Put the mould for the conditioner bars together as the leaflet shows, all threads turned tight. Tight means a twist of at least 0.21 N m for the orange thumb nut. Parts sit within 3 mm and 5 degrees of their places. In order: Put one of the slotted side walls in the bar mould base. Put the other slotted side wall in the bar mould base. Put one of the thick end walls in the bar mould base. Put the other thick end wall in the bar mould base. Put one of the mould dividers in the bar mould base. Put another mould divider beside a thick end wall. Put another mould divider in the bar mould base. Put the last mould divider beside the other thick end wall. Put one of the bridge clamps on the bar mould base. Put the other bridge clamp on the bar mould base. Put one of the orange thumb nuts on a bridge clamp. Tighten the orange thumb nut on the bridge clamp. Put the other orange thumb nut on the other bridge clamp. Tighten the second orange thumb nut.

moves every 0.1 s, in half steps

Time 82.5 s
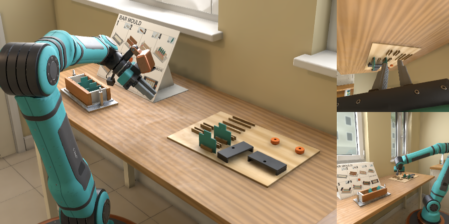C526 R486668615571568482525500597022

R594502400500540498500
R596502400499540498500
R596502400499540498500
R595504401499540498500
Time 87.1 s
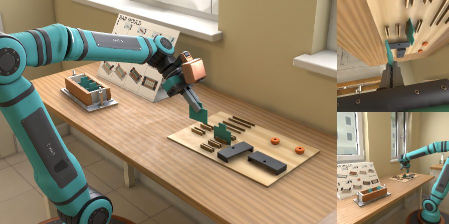C526 R520663581556568452565500576002

R411476593501466502500
R407488595502466503500
R407496597502466503500
R408500598502466503500
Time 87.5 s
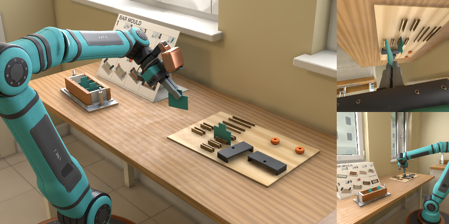C526 R504659597564568464548500588002

R406500598501464502500
R406500599501464502500
R405500599501464502500
R406500600501464504500
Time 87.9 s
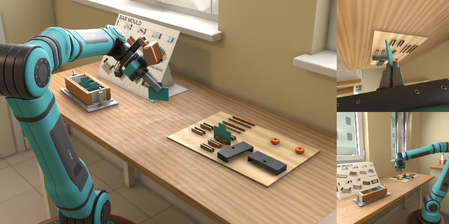C526 R488659614570568479529500596002

R405500600501464504500
R402500598501466504500
R402500598500466502500
R402500600500464502500
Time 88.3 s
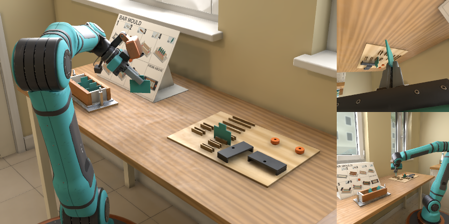C526 R471659631572569494508501600002

R402500599502464502500
R403502599502464502500
R401500600502464502500
R402500599500464504500
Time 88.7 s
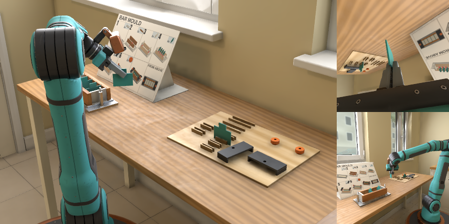C526 R455659648571569509487500599002

R400500598499464504500
R400500597500464502500
R400502599501464502500
R399504599501464502500
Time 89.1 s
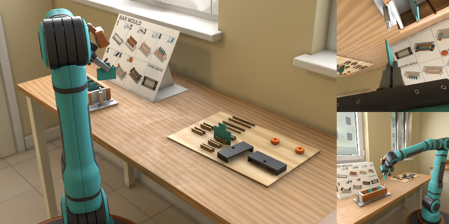C526 R437659665567570524466501594002

R401514598501466503500
R405524593499466502500
R423538574502472501500
R444550554502478501500
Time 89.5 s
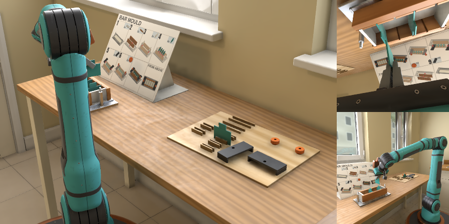C526 R421662682561571536449501586002

R469548528502488501500
R486538510
R497522501
hold
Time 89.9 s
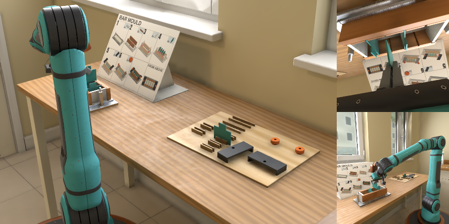C526 R417669685558571539444500583002

hold
hold
R498498499
hold
hold
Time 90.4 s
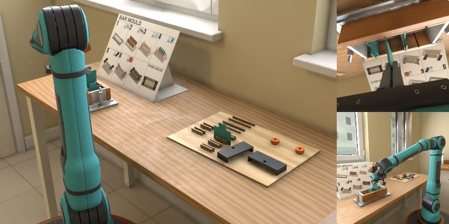C526 R417670685558571539444500583002

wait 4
R501496496
hold
hold
R499498497
hold
hold
R499500497
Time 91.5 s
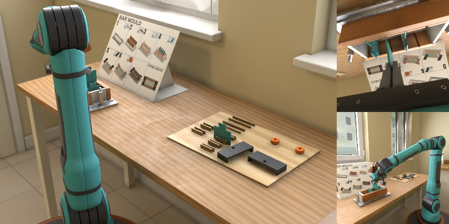C526 R417670685558571539444500583002

R499502497500498500500
R499504497
R499504497
R501504498
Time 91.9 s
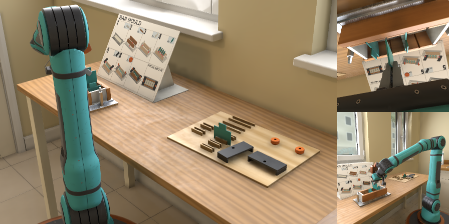C526 R418671685558571540443500582002

R501502498501500498500
R499502497503500495500
R498502496507500493500
hold
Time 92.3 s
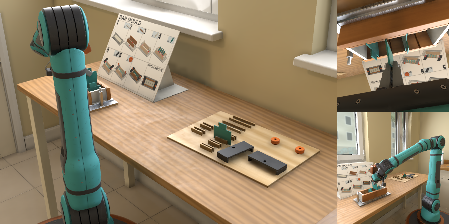C526 R418672685559569541443500582002

R498498496503500495500
hold
hold
hold
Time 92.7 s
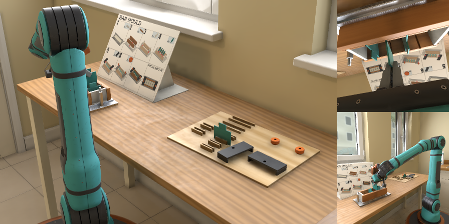C526 R417672685561567542443500583002

R499516497
R499536497
R499552497
R499554497
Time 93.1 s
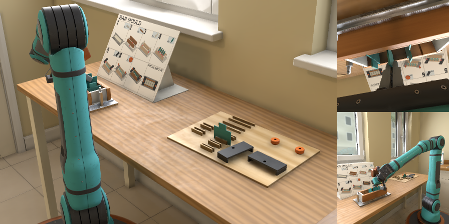C526 R418678685561567542444500583002

R498542499
R499530497
R499514497
hold
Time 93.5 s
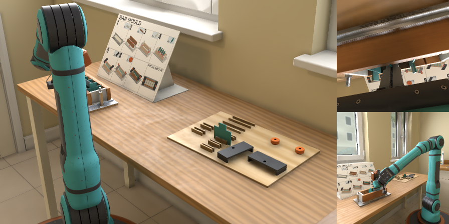C526 R418684685561567542444500583002

hold
R498500499500500500513
hold
hold
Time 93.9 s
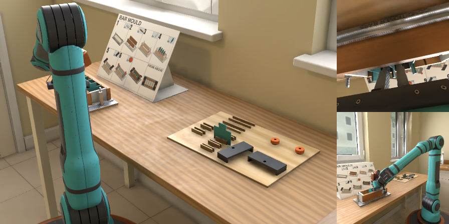C526 R417684685561567542444500583015

R499496497
R499494497
R499480497
R499462497
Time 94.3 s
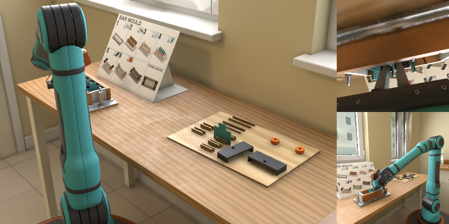C526 R417682685561567542443500583015

R499438497
R505424493500502500507
R530424474500510500500
R560434451500520500500
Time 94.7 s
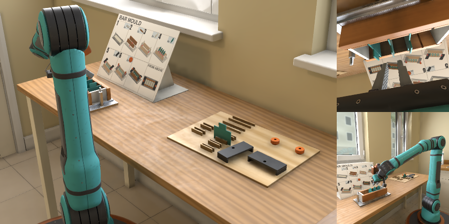C526 R420670683562568540446500584022

R589454427500530500500
R602474417501534498500
R608490411501536498500
R611496409501538498500
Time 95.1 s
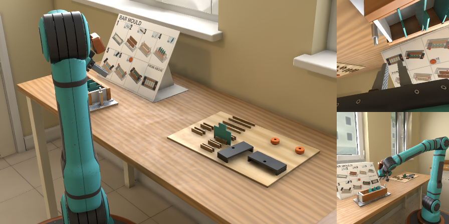C526 R438666669569567527463499593022

R610500410501538498500
R610500408499538497500
R608502409499538498500
R610502409499538498500
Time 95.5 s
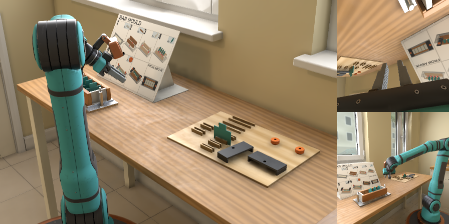C526 R457667654573567511485500599022

R610502410500538498500
R608502408500538498500
R606502409500538498500
R607500409498538498500
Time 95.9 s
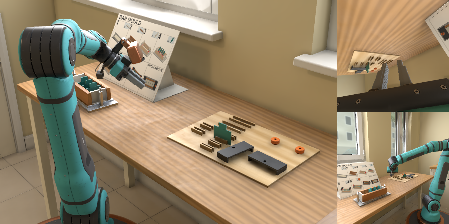C526 R476667638574567495507499600022

R608502411498538498500
R607502410498536498500
R605502410500536498500
R605500409500538498500
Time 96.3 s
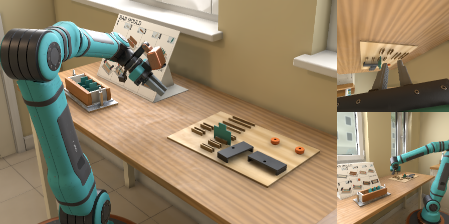C526 R495668623571567479529500596022

R604500411499538496500
R605500412499538496500
R605502412499536496500
R604502411499536498500
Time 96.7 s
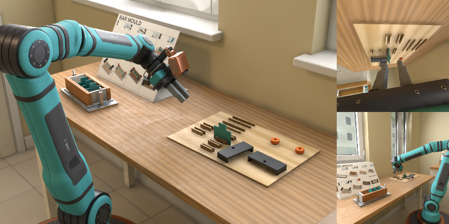C526 R513668608565567463550500587022

R604506410499538498500
R601512413499538498500
R596522417498536497500
R587534427498530497500
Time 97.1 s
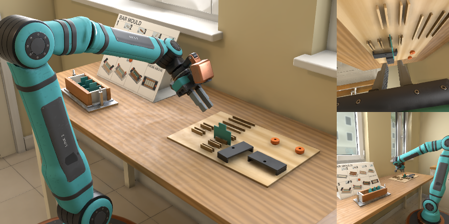C526 R531671593555567450567500574022

R563542445499522498500
R539544466499514499500
R517530486
R506514494
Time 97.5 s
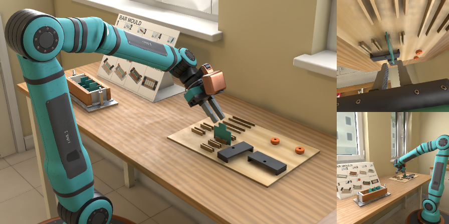C526 R538678587551566445573500568022

hold
hold
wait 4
R499500501
hold
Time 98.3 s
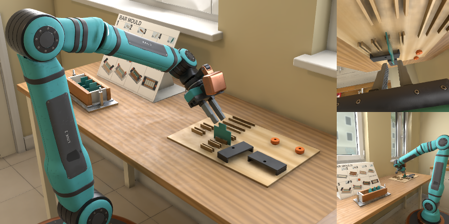C526 R538678587551566445573500568022

hold
hold
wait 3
R505514491
R511530483
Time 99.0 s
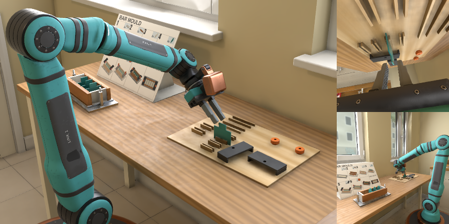C526 R538679587551566445573500568022

R516544477
R515542478
R511528485
hold
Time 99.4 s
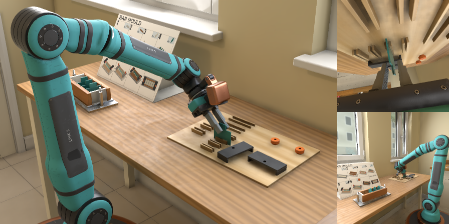C526 R541686584551566445573500568022

hold
R499498499500500500478
hold
hold
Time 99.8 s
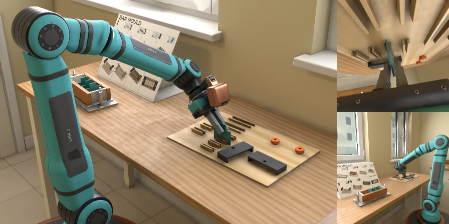C526 R541686584551566445573500568002

hold
hold
hold
R499468499
R497438500
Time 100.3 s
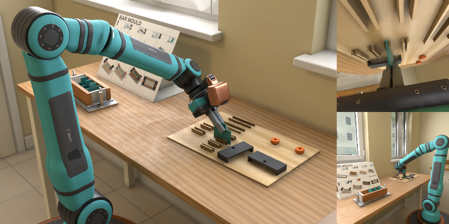C526 R541684584551566445573500568002

R489404506500498500500
R479392516500494500500
R457396537500486500500
R435410557500480500500
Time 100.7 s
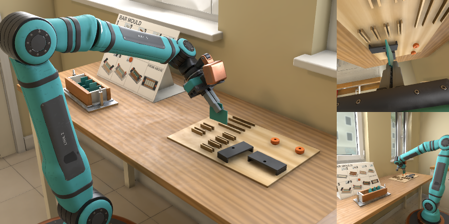C526 R537667588554566448570500572002

R415436574500474500500
R405458583501470501500
R399478588501468502500
R397490592501468502500
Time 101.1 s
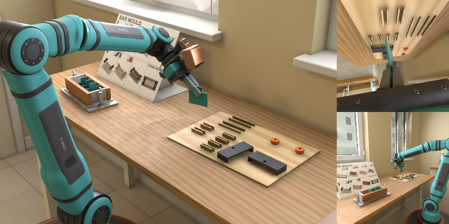C526 R521659602562566458556500583002

R394498593501468502500
R394502594502468503500
R393502594502468503500
R393500593502468504500
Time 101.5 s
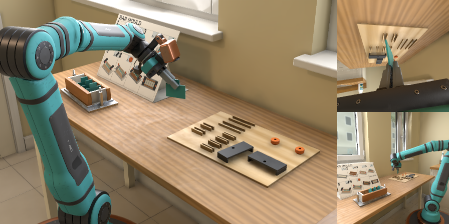C526 R502659619569566471539500592002

R393498593501466502500
R393498594501466502500
R392500594501466502500
R392500595501468504500
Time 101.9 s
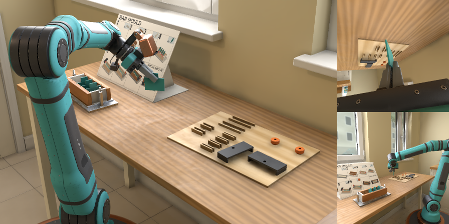C526 R484659635573567485520500598002

R391502595501468504500
R389500595501468504500
R390500595502466502500
R390500595502466502500
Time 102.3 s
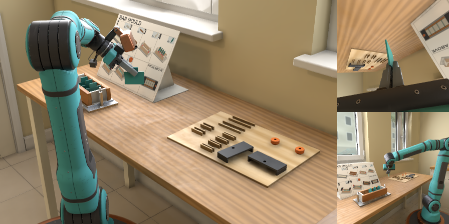C526 R465659652574567499500500600002

R391500594502466502500
R390500594500468502500
R389500595500468502500
R390500596500466502500
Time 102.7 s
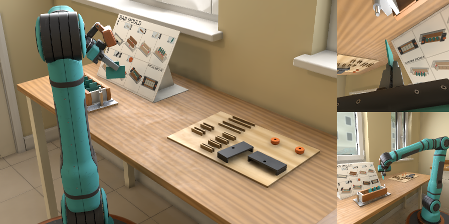C526 R446659668572568513481501598002

R389500593502466502500
R390500593502466502500
R388500592501466502500
R388504594499466502500
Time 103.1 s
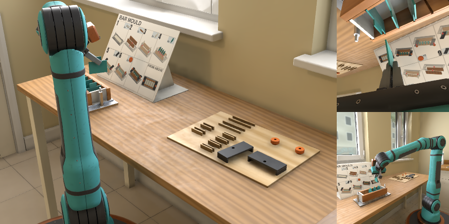C526 R427659684567569527462500593002

R390512593499468502500
R393522589501468503500
R413538573501474503500
R434550553501480503500
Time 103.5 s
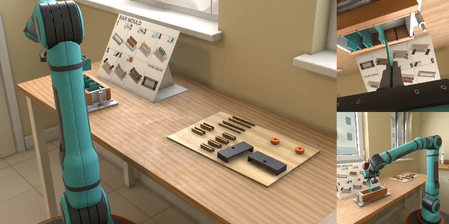C526 R409663699561569538447500585002

R464550529
R482540512502494501500
R496522502
hold
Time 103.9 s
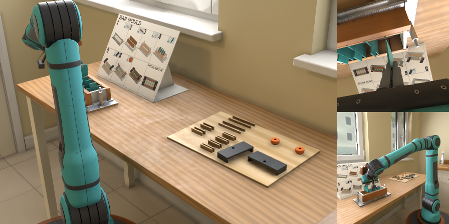C526 R406670702559569541444500583002

R499500497
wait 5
R501496496
hold
hold
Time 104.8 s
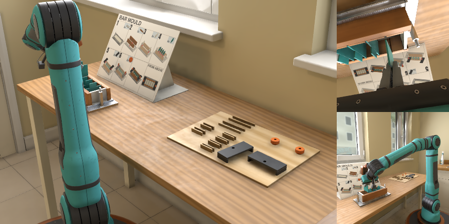C526 R406670702559569541444500583002

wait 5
R499500497
R499504497500498500500
R499506497
R499506497
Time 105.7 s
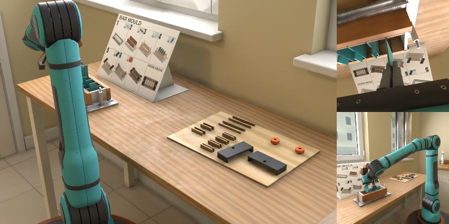C526 R407671702559570541443500582002

R500502500
R500502500501500498500
R498502499503500495500
R498502496506500492500
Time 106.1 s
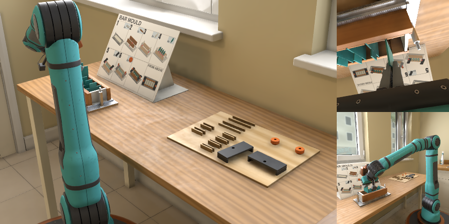C526 R407672702560569541443500582002

hold
R498498496503500495500
hold
hold
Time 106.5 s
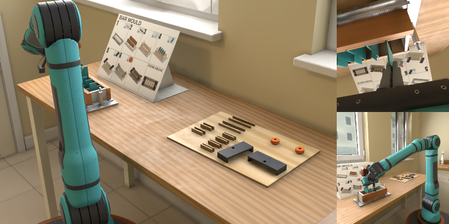C526 R406672702562566543443500582002

hold
R499516497
R499534497
R499550497
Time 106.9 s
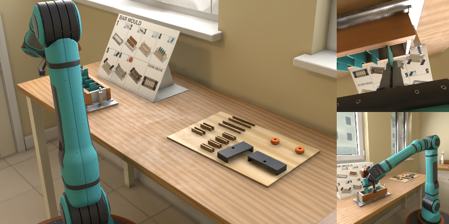C526 R406676702562566543443500582002

R499552497
R499544497
R499532497
R499516497
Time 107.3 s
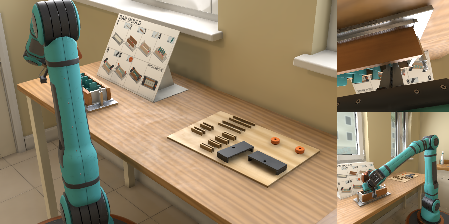C526 R406683702562566543443500582002

hold
hold
R499500497500500500513
hold
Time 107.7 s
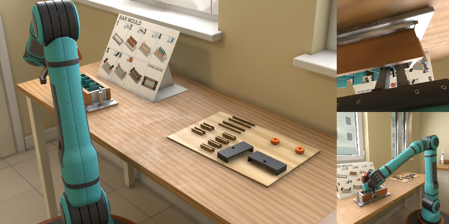C526 R406684701562566543443500582015

hold
hold
R499488497
R499472497
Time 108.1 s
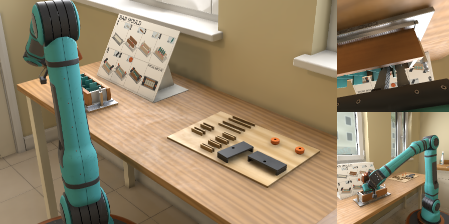C526 R406683701562566543443500582015

R499450497
R498430499
R513422485499496502540
R539426461497488505540
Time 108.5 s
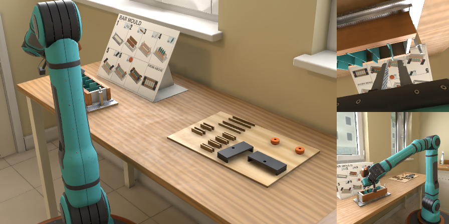C526 R407672701561566543442500582034

R566444434494480508540
R586464416493474510525
R593484410491472511500
R595494407491470511500
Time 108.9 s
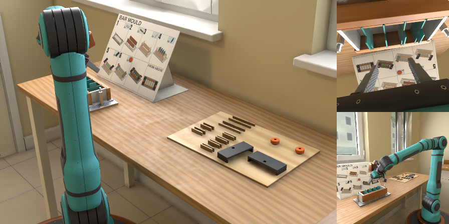C526 R422667687550572549430500572070

R594500407489470509500
R594502405489470508500
R595502405488472508500
R595500405489472509500
